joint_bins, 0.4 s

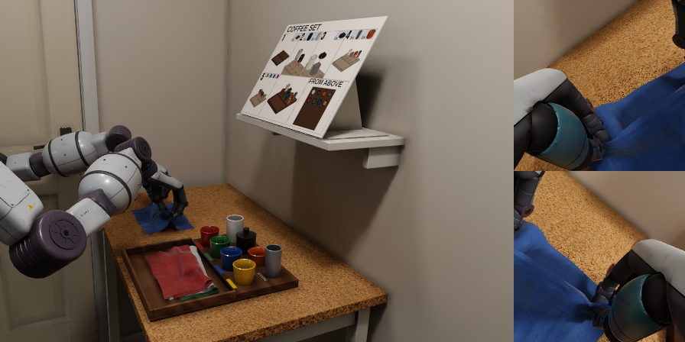R joints 47 18 -47 99 10 -83 47, 704 8 55, -1 0 -100, 100 2 -1, 0, tips 24 63 147, 30 82 154, 6 78 154. L joints 37 26 -24 99 22 -74 18, 730 189 52, -1 0 -100, -99 15 1, 0, tips 17 -58 151, 29 -73 155, 6 -83 153. Torso joints 537. Base. Camera 190 -1264 570, 55 80 -26, 83 -56 4

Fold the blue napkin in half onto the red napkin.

128 128 128 128 128 128 128 0 128 128 128 128 128 128 128 128 128 129 128 128 129 128 127 128 0 128 128 128 128 128 128 128 128 128 128 128 128 128
